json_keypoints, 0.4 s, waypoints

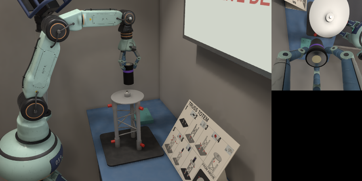R 383 278 418, 0 0 -100, -100 -2 0, 52, tips 0 -34 146, 29 17 146, -30 17 146. Base. Camera 616 -1032 858, -14 91 -40, 99 13 -4
{"arm": {"points": [383.3, 278.0, 538.4, 418.8, 278.5, 418.3, 346.8, 277.4, 418.6], "thumb": [0.0, -34.1, 146.0], "index": [29.1, 16.8, 146.1], "middle": [-29.8, 17.1, 146.2]}, "base": [0.0, 0.0, 0.000]}

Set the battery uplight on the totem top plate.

{"arm": {"points": [382.1, 192.6, 557.7, 409.2, 196.8, 437.5, 352.9, 187.4, 438.0], "thumb": [0.0, -21.7, 142.2], "index": [13.3, 7.9, 140.3], "middle": [-13.1, 7.2, 140.3]}, "base": [-0.1, -0.1, 0.000]}
